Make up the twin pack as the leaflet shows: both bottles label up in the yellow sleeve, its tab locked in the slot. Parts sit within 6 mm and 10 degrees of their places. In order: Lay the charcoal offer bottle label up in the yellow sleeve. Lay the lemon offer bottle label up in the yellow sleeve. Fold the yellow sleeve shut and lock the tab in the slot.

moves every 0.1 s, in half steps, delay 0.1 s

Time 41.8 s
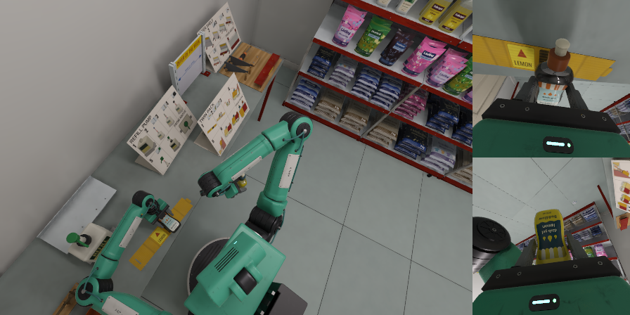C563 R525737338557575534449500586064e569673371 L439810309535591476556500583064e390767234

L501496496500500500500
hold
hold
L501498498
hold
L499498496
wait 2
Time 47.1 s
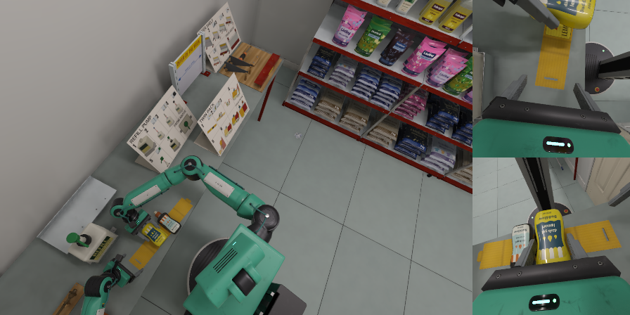C563 R427810291561567458443500417064e473754360 L406813260526589539583500444099e398766146

hold
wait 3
L504498501
R503496503 L505498503
hold
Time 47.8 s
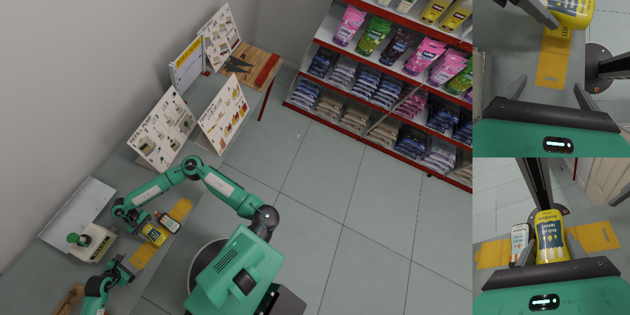C563 R427810291561567458443500418064e473754360 L407813260526589539583500444099e398766146

R502496501
hold
hold
R512500495492498498500
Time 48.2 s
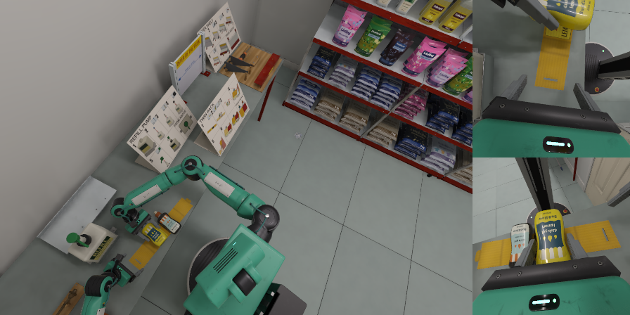C563 R427810291561567458443500418064e473754360 L407813260526589539583500444099e398766146

R519508491486498498500
R517526490488498499500
R512540495492498498500
R507540498 L502498501
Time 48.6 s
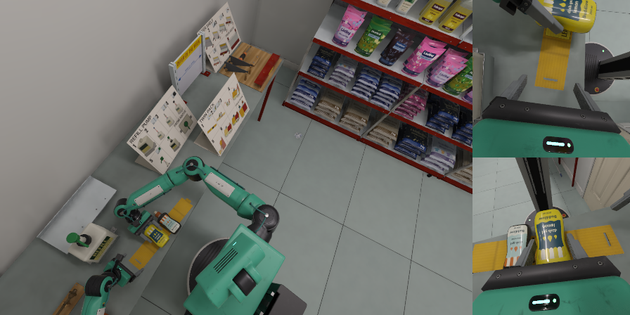C563 R429815290563563454445494417064e475760360 L407813260526589539583500444099e398766146

R504530499
R502522501
R502518501
hold
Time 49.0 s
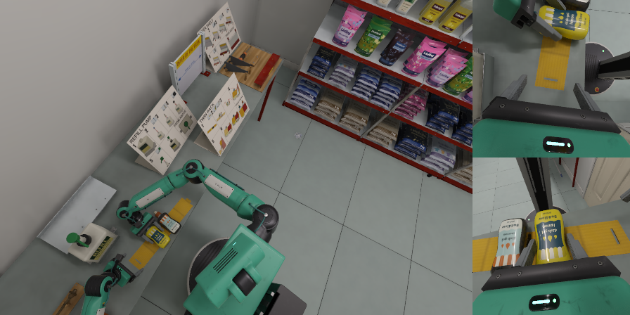C563 R429821289563562454445494417064e474764359 L407813260526589539583500444099e398766146

R502502501499500502510
R502502501499500502505
R502500501500500500500
hold
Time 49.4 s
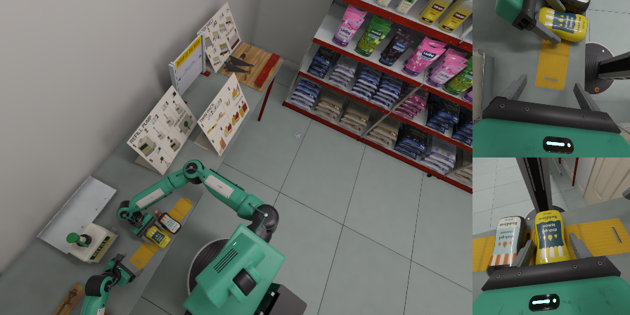C563 R429821290563563454445494417069e474764359 L407813260526589539583500444099e398766146

hold
hold
R496488507
R486478515
R473466522
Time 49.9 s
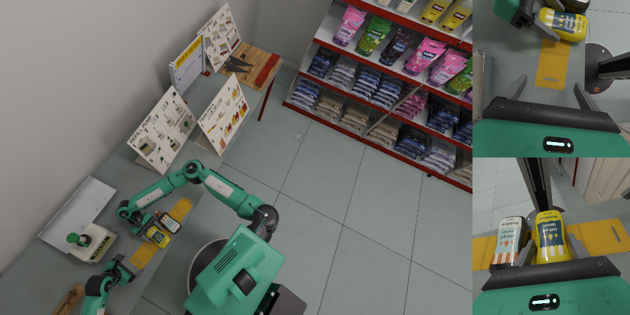C563 R428819291563563454445494417069e474763359 L407813260526589539583500444099e398766146

R468458527502502501529
R473450532510514503500e496458507
R484446537519526505500
R504448545526538505500
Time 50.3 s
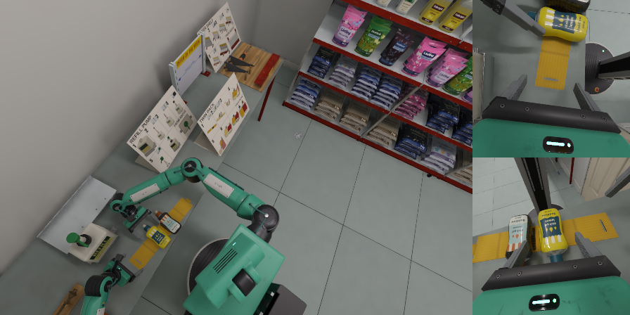C563 R421810297557567453437499422098e474754361 L406813260526589539583500444099e398766146

R526456550528546505500
R543464555528550505500
R551472555527552507500
R558480553523552506500e598452576
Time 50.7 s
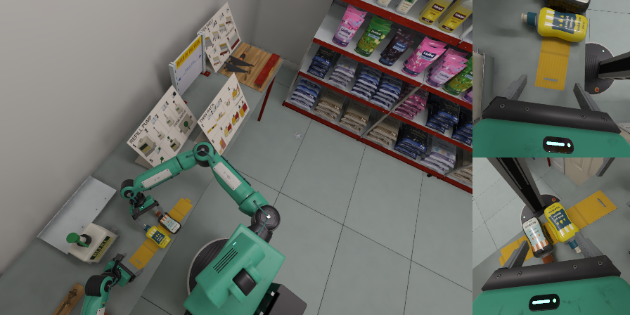C563 R429802309537579451414509450098e491743378 L407813260526589539583500444099e398766146

R560484554521554506500e600450566
R562488554517554505500
R564494553515554506500
R566500553513556506500
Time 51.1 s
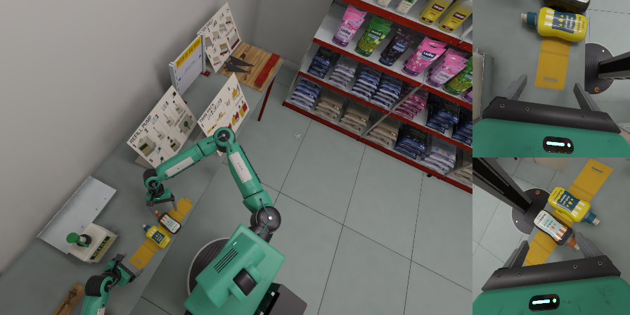C563 R441800320513587452401509489098e514734392 L407813260526589539583500444099e398766146

R565506551511556507500
R562516546507556506500
R558524545504556507500e612498522
R548534536500552506500
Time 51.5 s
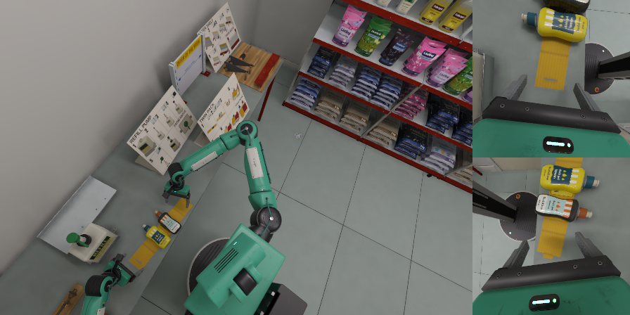C563 R454803330489589457405504531098e539732399 L407813260526589539583500444099e398766146

R536538526500546508500
R521538516498534506500
R508530508499522504500
R503516503
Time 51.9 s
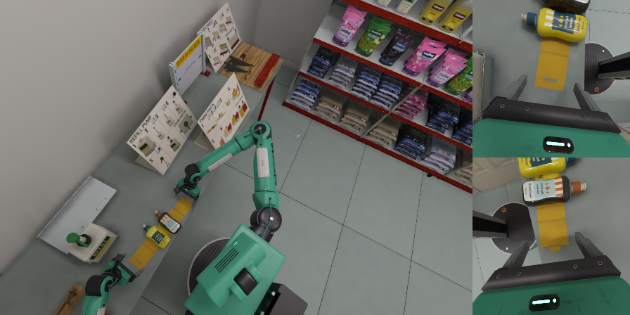C563 R459811334474588460416500555098e551735400 L407813260526589539583500444099e398766146

hold
hold
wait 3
R501500498
hold
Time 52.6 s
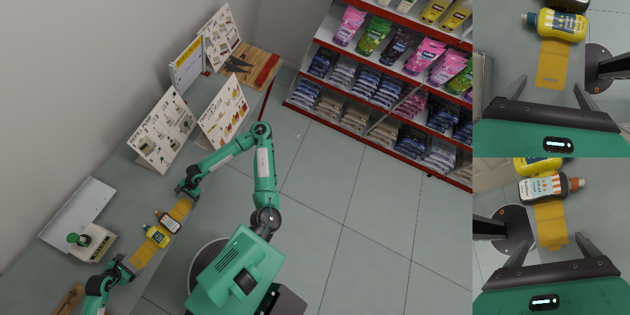C563 R459811334474588461417500555098e551735400 L407813260526589539583500444099e398766146

R501500498
hold
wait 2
R502512499500500500494 L502510499500500500494
R501526498 L502524499
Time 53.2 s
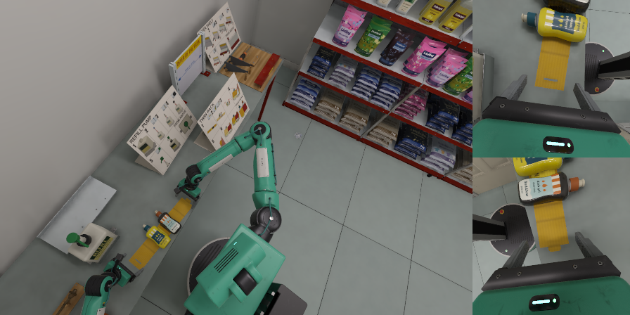C563 R459812334474588461417500555098e550736400 L407813260526589539583500444099e398766146

R501540498 L502540499
R500546500e480516499 L502546499
R502538501 L504538499
R500524500 L502524501
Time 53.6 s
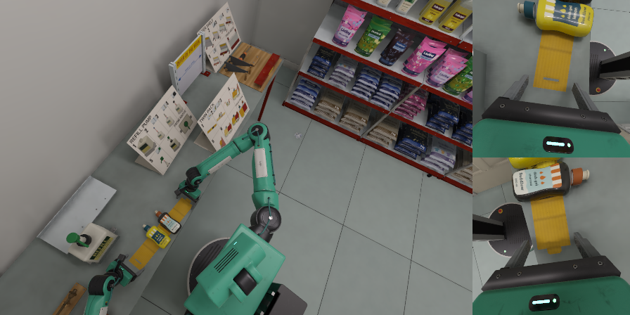C563 R458821334474588460417500555092e548739400 L407822260526589538583500444093e399769146

R502518499 L502518501
R502516499 L502514499
L502508499
hold
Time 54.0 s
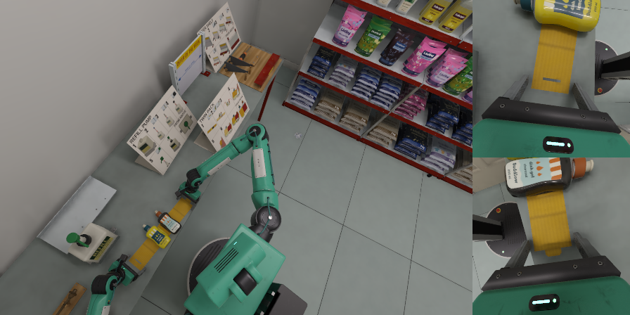C563 R458824334473588461417499555092e547740400 L407825260526589539583500444092e399770146

L501504498500500500500
R502506501501500498485 L501504498500500500484
hold
hold
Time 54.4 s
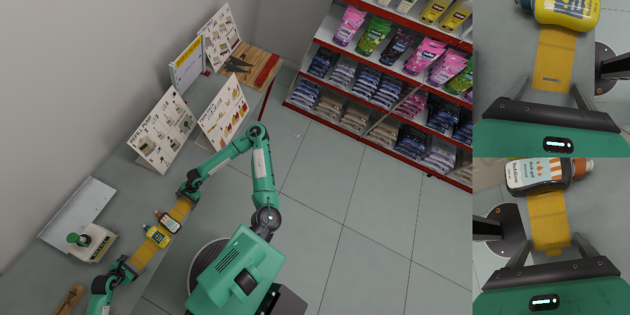C563 R458824334474588461417500555080e547740400 L407825260526588539583500444079e399770146

hold
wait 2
R503502497505500495500 L504500499495500505500
R501496496513500489500 L504494501487500509500
R499484496526500482500 L506482502477500517500
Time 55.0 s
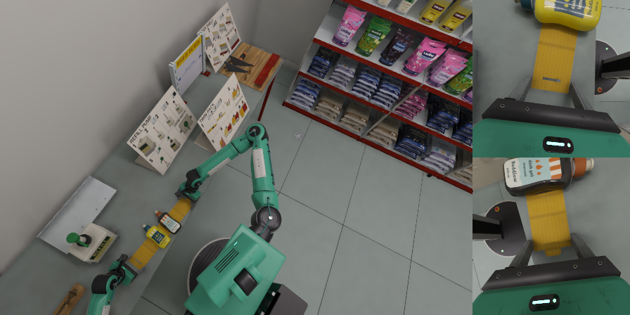C563 R458824334477591465417500555079e544739400 L407825260524591535583500444079e398770148

R498472493535500476500e410444482 L505468503469500523500
R496466491540500474500e395434474 L508464508462500525500
R493464486536500474500e395438465 L509462511462500525500
R485452477 L514452518474500518500
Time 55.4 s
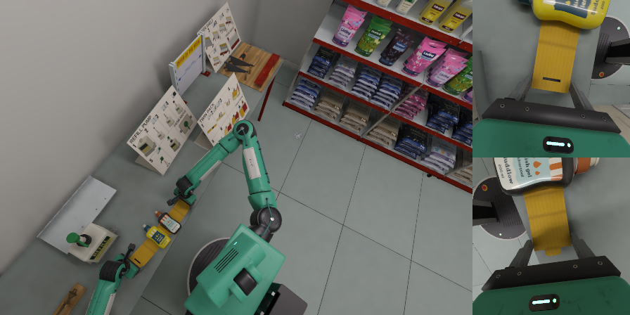C563 R458818333494599491417500555080e525726395 L408818261507599509583499444080e390771164

R480440466500500500500 L519442528
R473434455484500512500 L529436537507502498500
R467436446474500520500 L536436545515502492500e487488534
R461446438465500524500 L540440552520500487500e488488528
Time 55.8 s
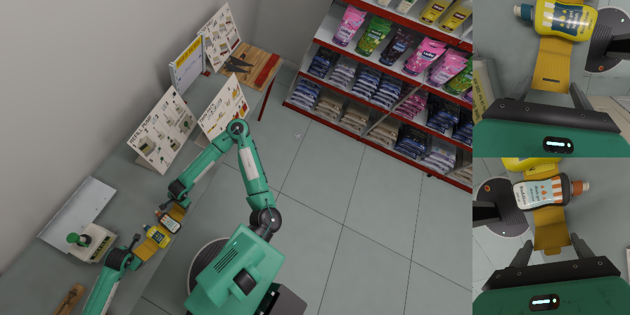C563 R452805324489598484417500556080e523722393 L412806268506599509583500444080e386768175

R455458430462500527500 L542446559525500484500e493498527
R455474430462498525500 L543458561526500482500e497510528
R458486433467498522500 L545468564525500484500e498520537
R467496447472500517500 L546482566523500485500
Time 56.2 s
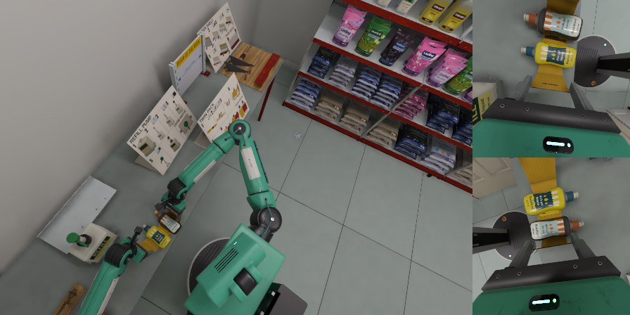C563 R443799310473588460417500556080e523729395 L421797281517595525583500444080e385769182

R479500463480500513500 L548492569523500485500
R495500488488500507500 L548502567520500487500
R510498509493500504500 L545514564518500488500
R521498529495500505500e548510515 L542528559518500488500
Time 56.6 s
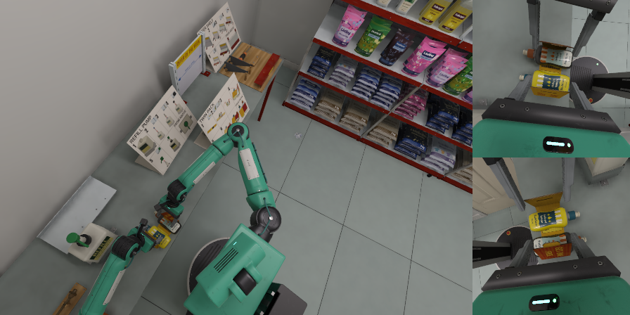C563 R440798307467581451417500556080e525734396 L431797295526589538583500444080e386776191

R529498539493500504500 L539538554516500488500
R531502539493500502500 L532544544515500490500
R528506535495500503500 L524546533513500491500
R522506527498500501500 L518544519510500494500
